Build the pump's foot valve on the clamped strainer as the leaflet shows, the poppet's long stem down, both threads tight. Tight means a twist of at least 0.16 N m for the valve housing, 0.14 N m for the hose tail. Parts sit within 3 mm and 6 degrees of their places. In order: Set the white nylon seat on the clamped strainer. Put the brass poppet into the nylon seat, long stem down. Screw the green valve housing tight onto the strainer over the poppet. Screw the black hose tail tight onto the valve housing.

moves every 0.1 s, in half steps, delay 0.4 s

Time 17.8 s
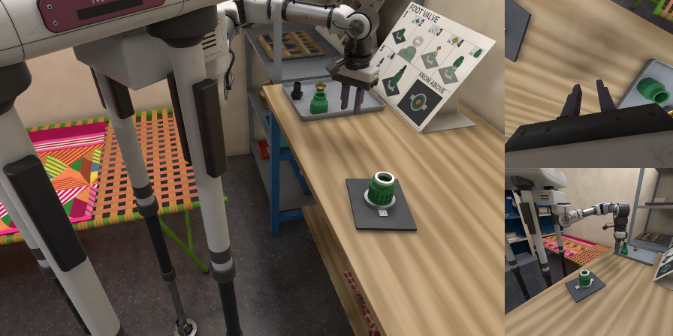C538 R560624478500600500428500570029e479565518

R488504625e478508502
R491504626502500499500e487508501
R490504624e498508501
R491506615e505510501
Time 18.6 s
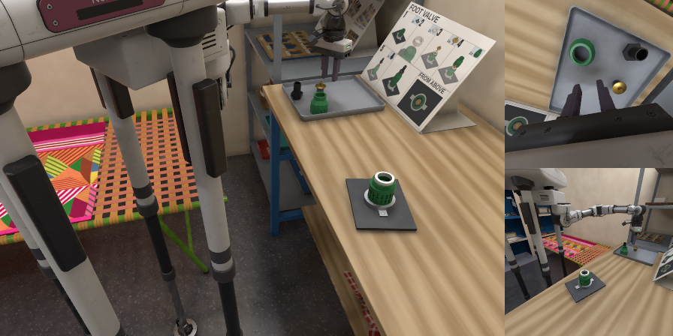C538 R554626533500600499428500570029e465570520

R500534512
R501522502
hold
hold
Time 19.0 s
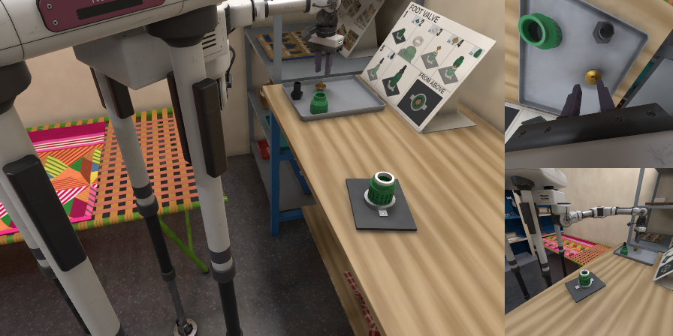C538 R552630551499600499428500570029e468573521

hold
R500510500502500499500
R499522498
R499526498
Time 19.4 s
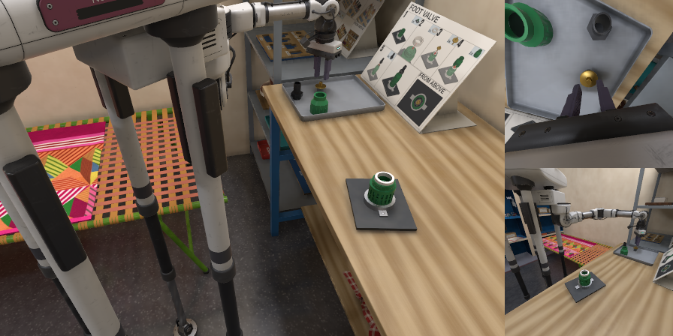C538 R552635552500600499428500570029e468576521

R500520500
R500516500
R500512500
R500508500e500498500
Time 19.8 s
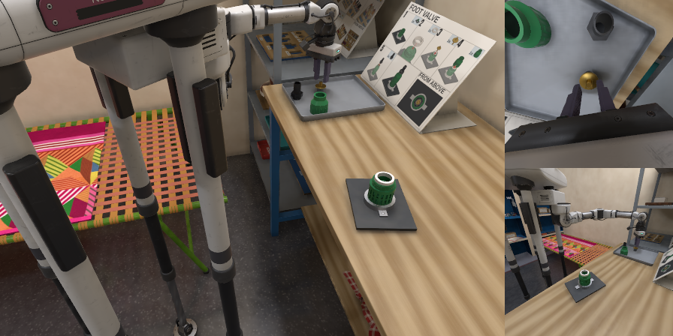C538 R552638552500600500428500570029e467577521

Re500496500
hold
R500500500500500500471
hold
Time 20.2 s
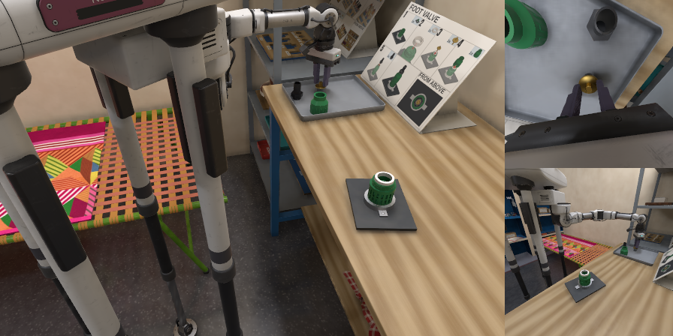C538 R552641552500600500428500570029e467579521

hold
R500500500
hold
hold
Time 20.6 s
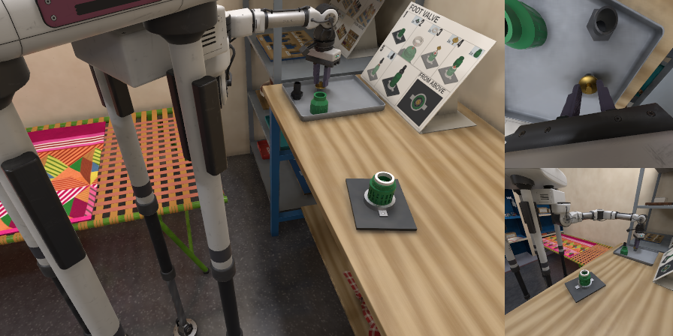C538 R552641552500600500428500570028e467579521

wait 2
R500470500
R501436495
R502410476e496454498
R504404451e492446495
R508428419e488460495
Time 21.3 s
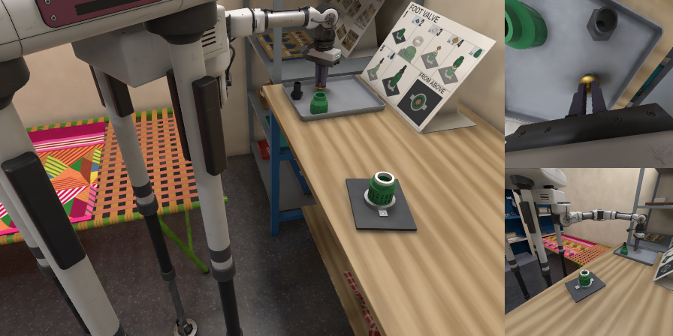C538 R552641552500600500428500570011e467579521

R508462393e486476497
R510482380e496482498
R512490375e503488498
R512494372e515490498
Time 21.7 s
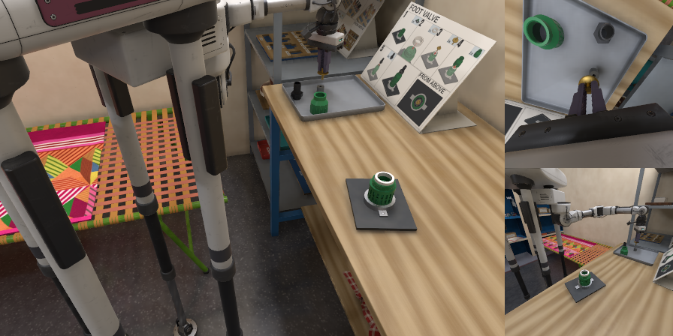C538 R553624547500600501428500570011e466570520

R511496373e522492498
R512496375e528486497
R512494375
R512494375497500502500
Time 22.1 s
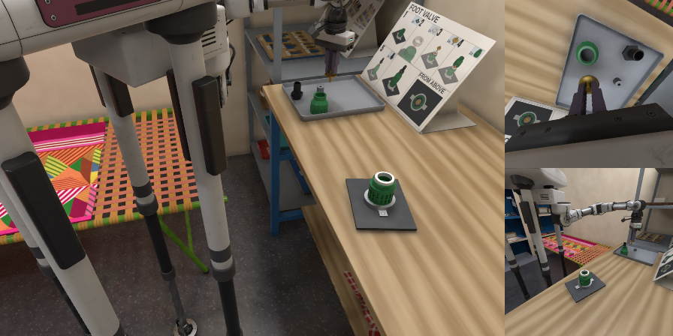C538 R555618522500600501428499570011e465566520

R512494375
R512494375e563482488
R512494375e569476482
R512494375e577478477
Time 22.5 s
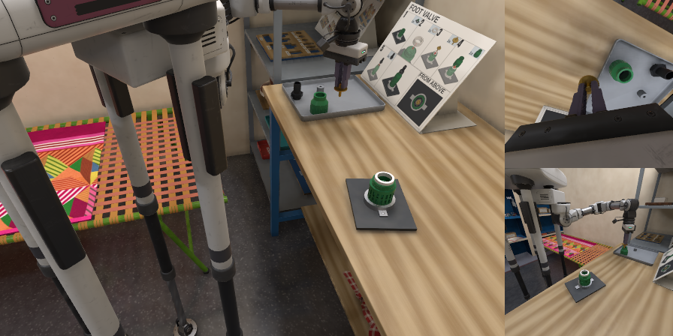C538 R558617495500600502428499570011e471563519

R510494376e583482472
R511492377e588482464
R511494377e590482456
R511494377e592482448
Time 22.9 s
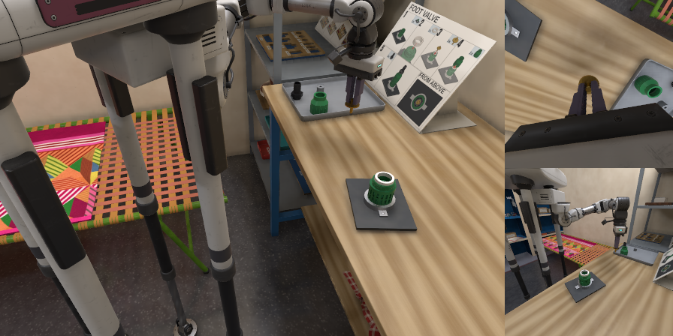C538 R561616468500600501428499570011e485559516

R511494382e590482440
R511496389e582482438
R509500402
R508510419
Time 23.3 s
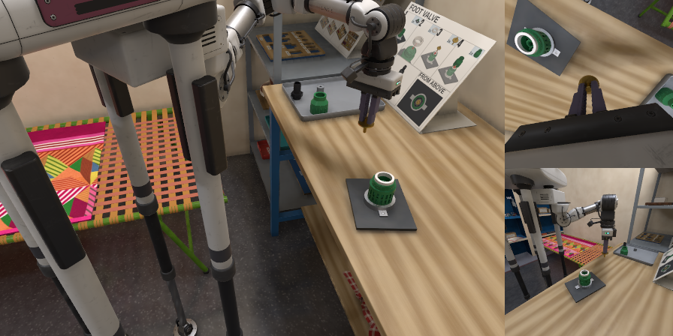C538 R563615441500600501428500570011e504555509

R506520436
R503528461
R501530486
R501520497
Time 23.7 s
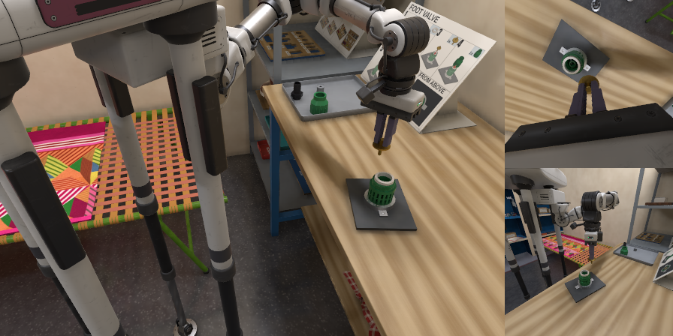C538 R566614417500600501428500570011e522551495

hold
hold
hold
R500502500
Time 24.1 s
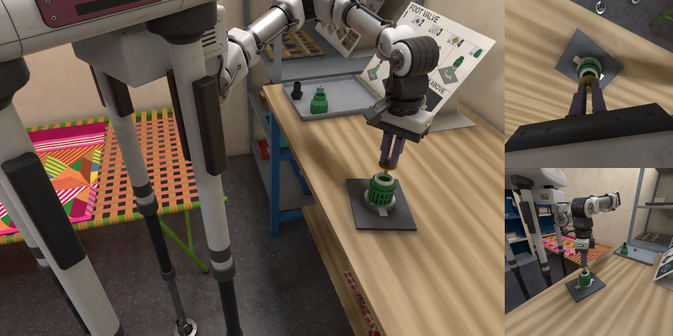C538 R567619408500600500428500570011e529553489

R500506500
R501508502
R499508503
R498510501
R500510500
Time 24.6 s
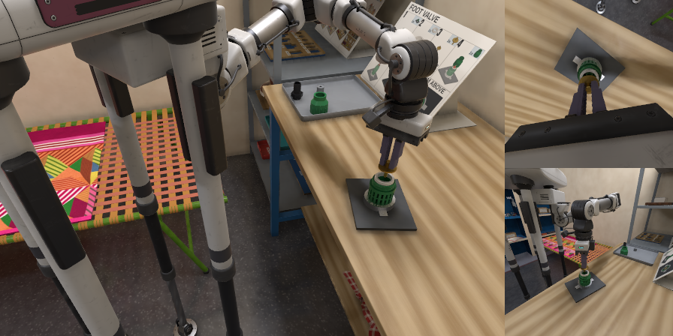C538 R567621408500600500428500570011e529554489

R500510500
R500510500
R500510500
R500510500
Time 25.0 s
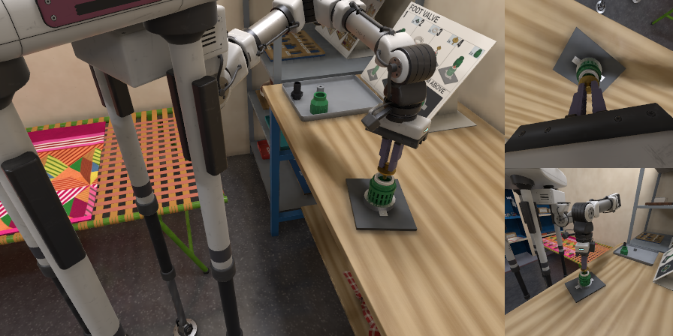C538 R567623408501600500428500570011e530555490

R500510500
R500510500
R500508500
R500508500e501498497
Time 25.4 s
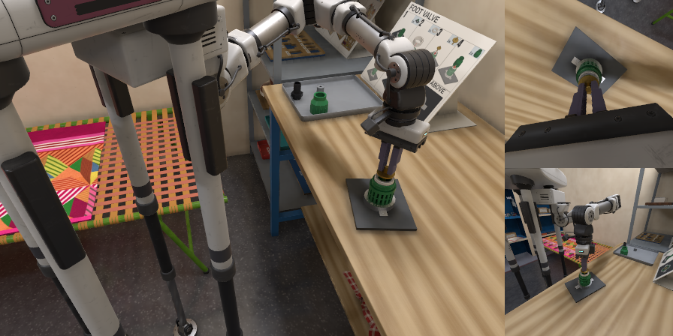C538 R567625408500600500428500570011e530556490

Re501496497
R500504500
R500504500499500503500
hold
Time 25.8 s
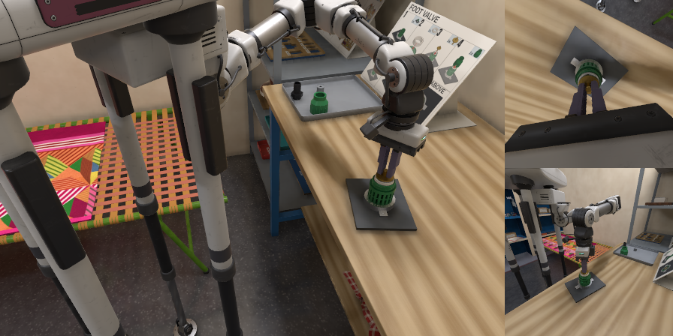C538 R567627408500600500428500570011e530557490

hold
R500500500
R500498500500500500513
hold
